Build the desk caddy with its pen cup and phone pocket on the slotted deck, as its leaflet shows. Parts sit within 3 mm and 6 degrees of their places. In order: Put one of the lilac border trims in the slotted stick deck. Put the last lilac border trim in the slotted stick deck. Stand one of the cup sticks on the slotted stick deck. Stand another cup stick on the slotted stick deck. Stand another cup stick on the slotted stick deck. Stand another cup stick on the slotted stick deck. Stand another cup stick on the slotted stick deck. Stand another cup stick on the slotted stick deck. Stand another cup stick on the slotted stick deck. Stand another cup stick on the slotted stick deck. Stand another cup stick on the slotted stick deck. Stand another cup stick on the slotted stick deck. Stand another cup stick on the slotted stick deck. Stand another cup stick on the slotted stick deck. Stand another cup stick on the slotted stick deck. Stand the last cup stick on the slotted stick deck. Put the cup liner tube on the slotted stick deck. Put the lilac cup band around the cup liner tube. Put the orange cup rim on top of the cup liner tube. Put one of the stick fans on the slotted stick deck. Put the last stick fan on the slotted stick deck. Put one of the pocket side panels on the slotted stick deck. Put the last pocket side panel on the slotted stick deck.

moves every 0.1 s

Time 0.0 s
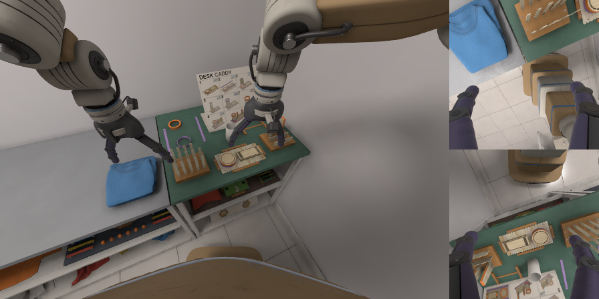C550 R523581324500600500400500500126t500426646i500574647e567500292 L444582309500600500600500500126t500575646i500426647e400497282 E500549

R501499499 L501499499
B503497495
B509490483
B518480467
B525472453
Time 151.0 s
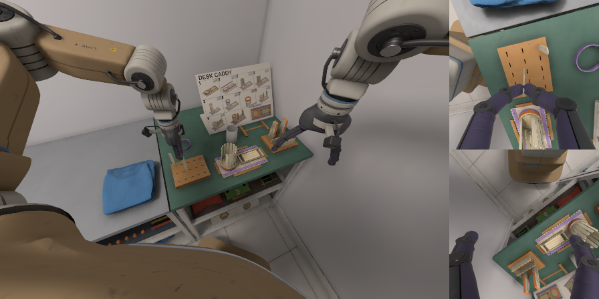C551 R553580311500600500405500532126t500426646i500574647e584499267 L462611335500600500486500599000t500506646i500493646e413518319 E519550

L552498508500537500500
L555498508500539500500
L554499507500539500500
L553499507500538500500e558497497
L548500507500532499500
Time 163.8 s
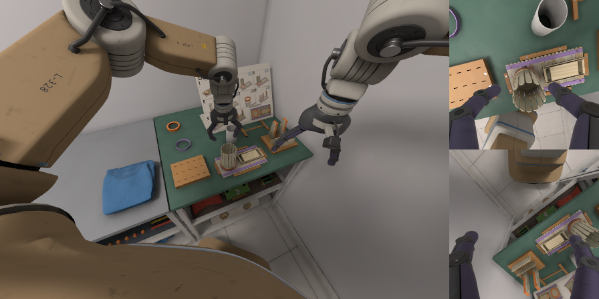C551 R553580311500600500405500532126t500426646i500574647e584499267 L501607357504599511599495515068t500543646i500458646e456517319 E519550

L511496542515523498500e507514502
L512505543516524499500e508521503
L512512542516523500500e510528503
L510516540516521501500e511533502
L509518535515519502500e512534500
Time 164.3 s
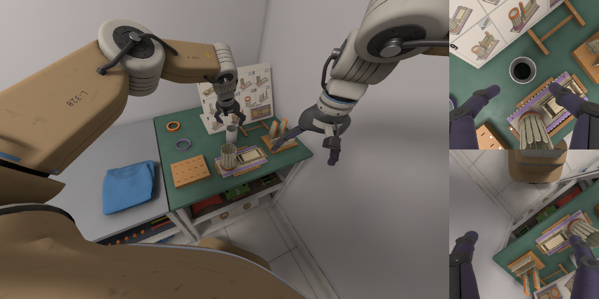C551 R553580311500600500405500532126t500426646i500574647e584499267 L507610381514593533596496472069t500543646i500458646e460528320 E519550

L505515521510511501500
L502511508505505500500
L500504501
hold
hold
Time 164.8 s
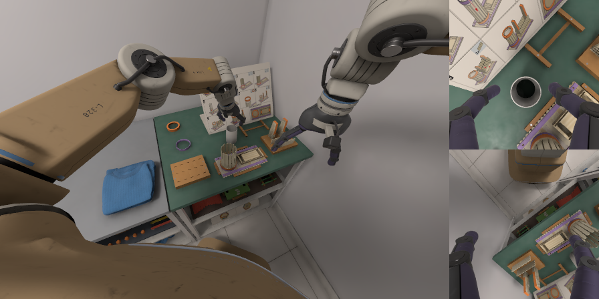C551 R553580311500600500405500532126t500426646i500574647e584499267 L509615387517590539592500461069t500543646i500458646e462534320 E519550

hold
hold
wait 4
L498508494
L498518491
L499519493501500500500
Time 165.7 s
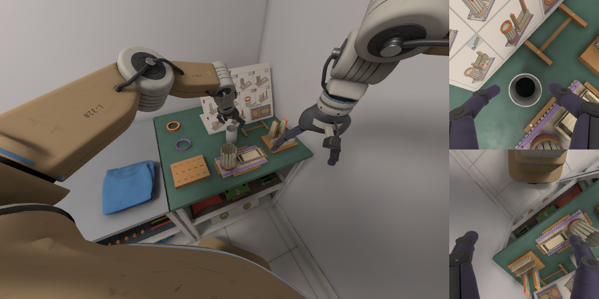C551 R553580311500600500405500532126t500426646i500574647e584499267 L509619386517590540592500462069t500543646i500458646e461536320 E519550

L500515496
L500508497
hold
L499499498
hold
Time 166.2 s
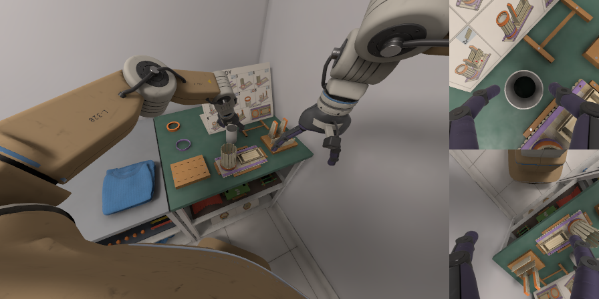C551 R553580311500600500405500532126t500426646i500574647e584499267 L509624385517590540592500462069t500543646i500458646e461538320 E519550

Lt500494500i500505500
Lt500490500
Lt500495500i500505500
Lt500495500i500505500
Lt500497500i500505500
Li500505500
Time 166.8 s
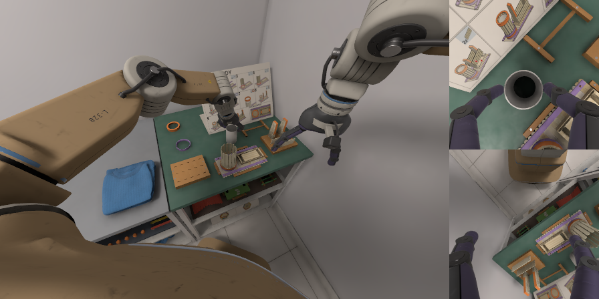C551 R553580311500600500405500532126t500426646i500574647e584499267 L509624385517590540592500461054t500535646i500464646e461539320 E519550

Li500503500
Lt500495499i500508499
Lt500491498i500513498
hold
L499497498t500490498i500514497
L499491498
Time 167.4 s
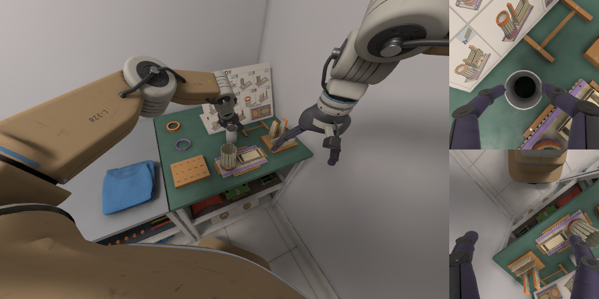C551 R553580311500600500405500532126t500426646i500574647e584499267 L509624385517590540592500461050t500533646i500466646e461538320 E519550

L499483496
L498471489500499500500
L497459482500498500500
L496453476499497500500
L496451472499497500500
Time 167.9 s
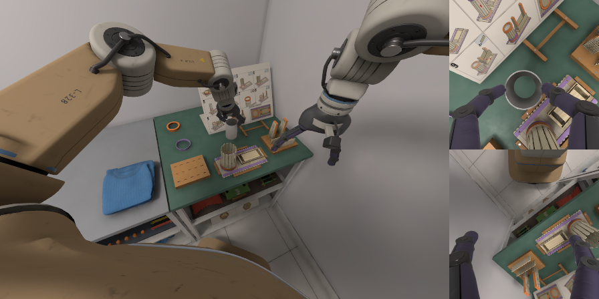C551 R553580311500600500405500532126t500426646i500574647e584499267 L508608379516590541593500464050t500533646i500466646e454525321 E519550

L496453466499496501500
L495460460499496501500
L494472452499496501500
L494484447499496501500
L494495450499497501500
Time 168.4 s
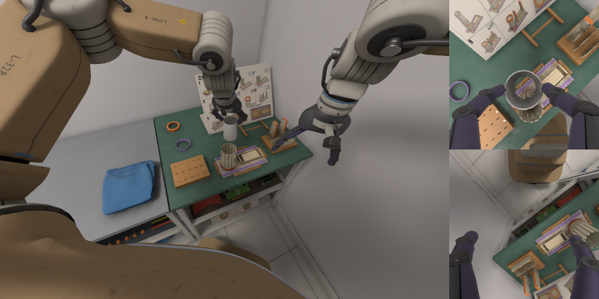C551 R553580311500600500405500532126t500426646i500574647e584499267 L505590358514590542595500470050t500533646i500466646e446510319 E519550

L495502457499497501500
L497506474
L499507490
hold
hold
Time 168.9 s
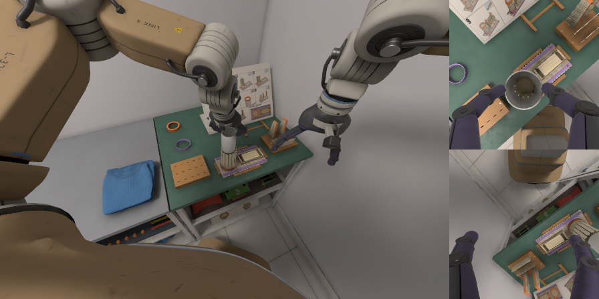C551 R553580311500600500405500532126t500426646i500574647e584499267 L504593346512590542596500473050t500533646i500466646e447509318 E519550

L500499498
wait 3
L500499499
L501499499
hold
hold
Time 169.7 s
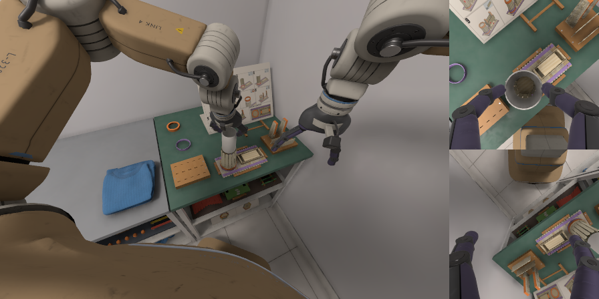C551 R553580311500600500405500532126t500426646i500574647e584499267 L504593346512590542596500473050t500533646i500466646e448510318 E519550

hold
L500500499
L500502500
L500503500
L500505499
L500511498
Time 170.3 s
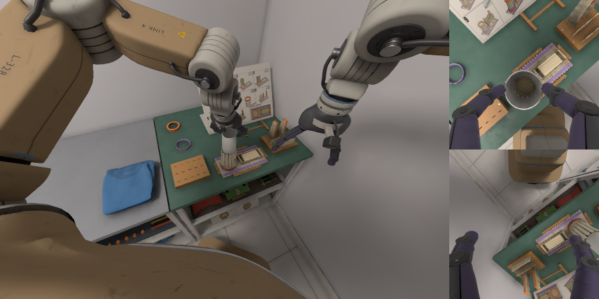C551 R553580311500600500405500532126t500426646i500574647e584499267 L504595347512590541596500473050t500533646i500466646e448511319 E519550

L500519499
L499530499
L499537499
L500534498
L500524498
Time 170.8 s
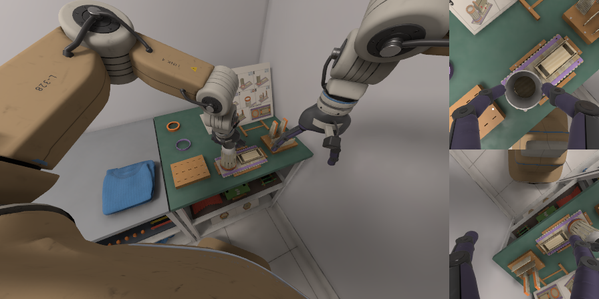C551 R553580311500600500405500532126t500426646i500574647e584499267 L504611347511590541596500473050t500533646i500466646e451521322 E519550

L499512498
hold
hold
L500498499
hold
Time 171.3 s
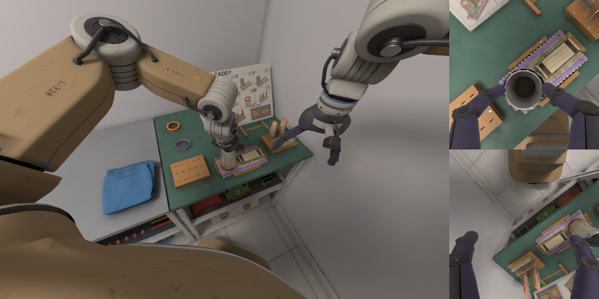C551 R553580311500600500405500532126t500426646i500574647e584499267 L504615346512590542596500473050t500533646i500466646e451524322 E519550

hold
L500498499t500495499i500507499
L500497499t500499500i500501500
Lt500502500i500498500
L500496498t500504500i500496500
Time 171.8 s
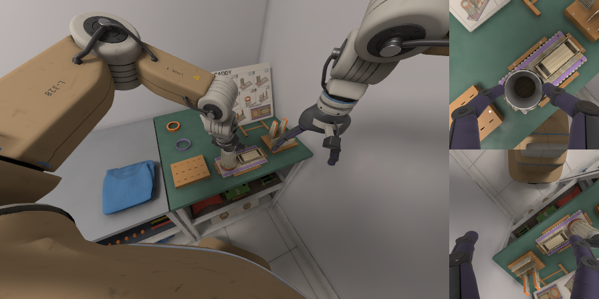C551 R553580311500600500405500532126t500426646i500574647e584499267 L504614347512590542596500473053t500534646i500465646e451524322 E519550

L500492499t500511500i500490500
L498488500t500519500i500482500
L489484504502498500500t500515500i500486500
L478483509503496500500i500492500
L467489515504494500500
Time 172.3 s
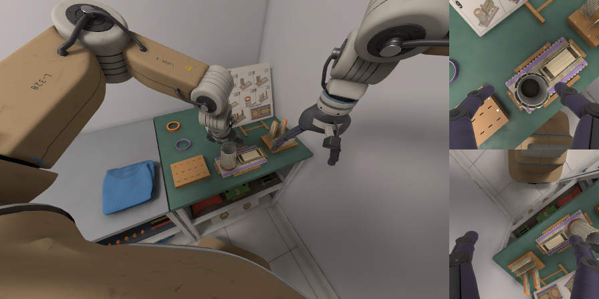C551 R553580311500600500405500532126t500426646i500574647e584499267 L500608349511589544597501475087t500552646i500449647e446520322 E519550

L460496519505492500500
L455500521506491501500
L455503521506491501500e473503502
L457509520506491500500e475508502
L459515519507491500500e476514502
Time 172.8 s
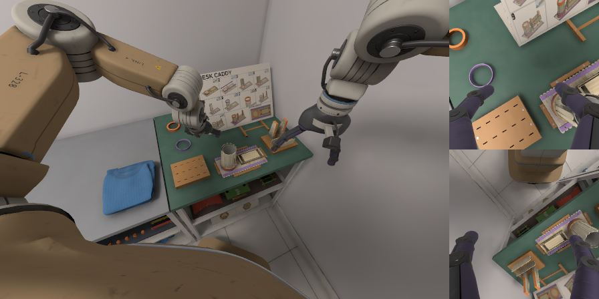C551 R553580311500600500405500532126t500426646i500574647e584499267 L477610361503584554600502491087t500552646i500449647e431521323 E519550

L461520518507491500500e480518502
L463524518507492499500e477526502
L463527517507492499500e474532501
L464527516507492499500e476530498
L467526515507493499500e476530496
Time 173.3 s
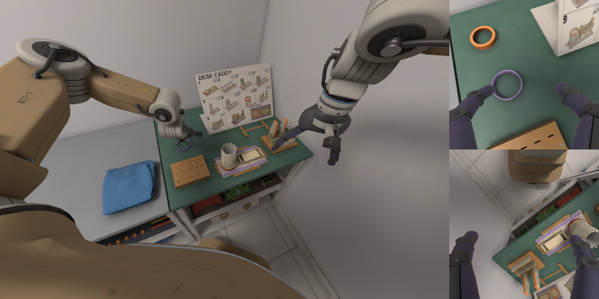C551 R553580311500600500405500532126t500426646i500574647e584499267 L457623371495577563600501507087t500552646i500449647e418534323 E519550

L471524513507494499500e480528494
L481518508505496500500
L493510502
L500504499
hold
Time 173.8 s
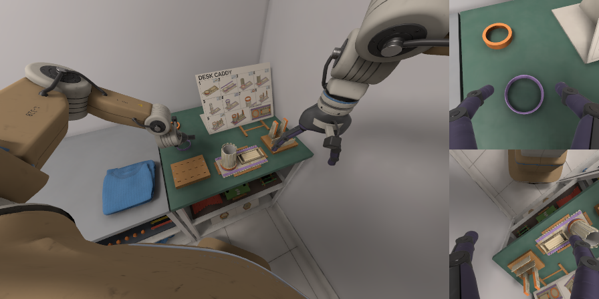C551 R553580311500600500405500532126t500426646i500574647e584499267 L448632375491573567599501513087t500552646i500449647e413542322 E519550

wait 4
L502497499
hold
hold
L501498498
hold
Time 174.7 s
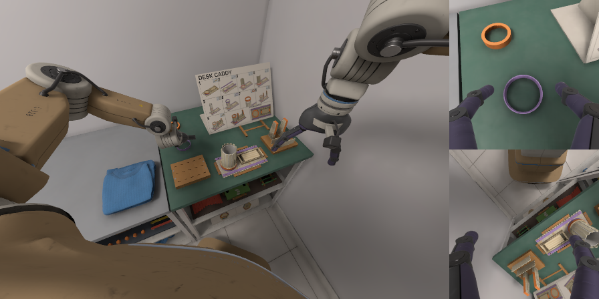C551 R553580311500600500405500532126t500426646i500574647e584499267 L448632375491573568599500513087t500552646i500449647e413542322 E519550

hold
L500505500e498509499
L499512500e497515498
L498518500e499517498
L498520500e503515499
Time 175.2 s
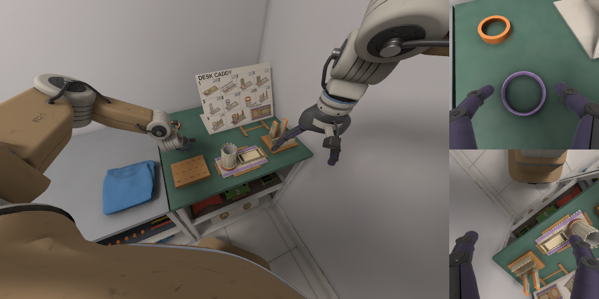C551 R553580311500600500405500532126t500426646i500574647e584499267 L448639376491573567599500513087t500552646i500449647e412547321 E519550

L499516499e505510500
L500510498
L501503499
hold
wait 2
Lt500493500i500511500
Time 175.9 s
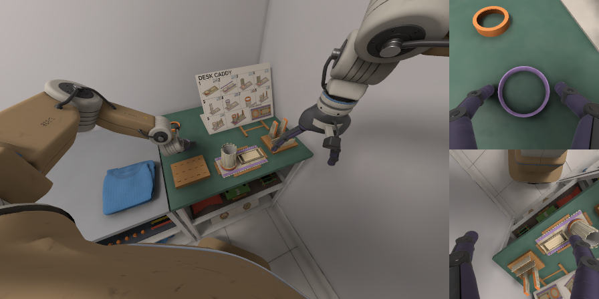C551 R553580311500600500405500532126t500426646i500574647e584499267 L448643376491573567599500513087t500552646i500449647e413550321 E519550

hold
hold
Lt500498500
hold
Lt500501501i500505500
Lt500497500i500510499
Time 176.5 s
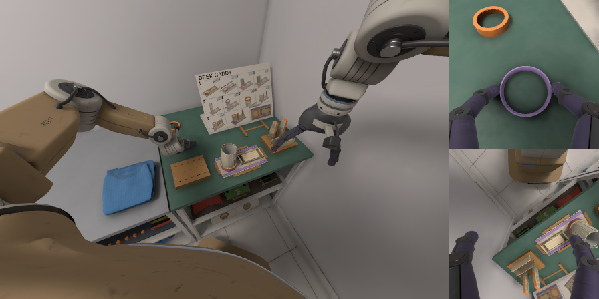C551 R553580311500600500405500532126t500426646i500574647e584499267 L448643376491573568599500513072t500547646i500458647e413550321 E519550

Lt500493500i500514498
L500495498i500511499
L500490498t500488499i500513498
L506480496500501500500i500513498
L516471491500503500500
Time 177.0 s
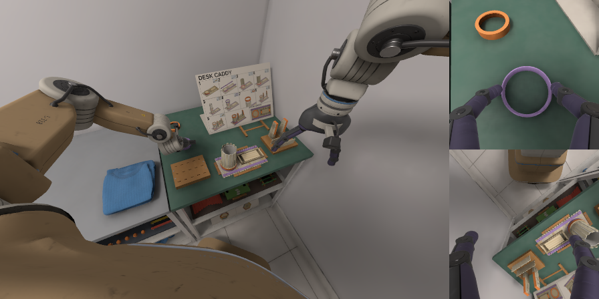C551 R553580311500600500405500532126t500426646i500574647e584499267 L448639375492573568599500512067t500546646i500462646e412548321 E519550

L525465486500505500500i500514498
L532464482500507500500
L536462480500508500500
L536463480500509501500
L538465479500509501500e530478506
